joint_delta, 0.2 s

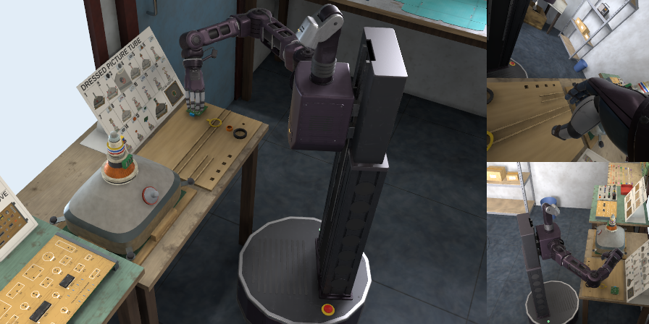R joints 83 65 -82 105 122 -74 -68, 417 -187 884, 3 4 -100, -22 97 3, 52, tips 13 7 104, 18 72 105, 3 72 105, -10 72 103, -24 74 92. Torso joints 557. Base. Camera 255 1304 2067, 0 -72 -70, -100 -3 3

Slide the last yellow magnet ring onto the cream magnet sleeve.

R444539476478502468328501t500500500i500500500m500500500r500500500 T504 B500500500
